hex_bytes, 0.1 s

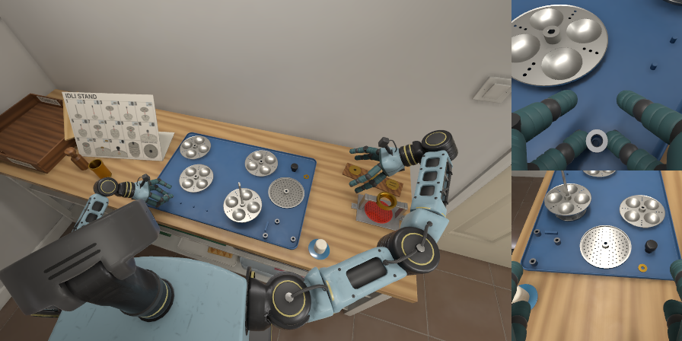R 296 637 469, -74 65 17, 23 0 97, 112, tips 19 -66 131, 19 66 131, -19 66 131, -19 -66 131. L -393 846 522, 71 66 26, 34 1 -94, 30, tips 19 23 131, 19 -23 131, -19 -13 130, -19 14 130. Base. Camera 892, -3 80 60, 100 4 0

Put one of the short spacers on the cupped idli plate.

80080080080080080000080080080080080080080080080080080080091F8597DD800800800BB4800800800800800800800800800800800800800800800
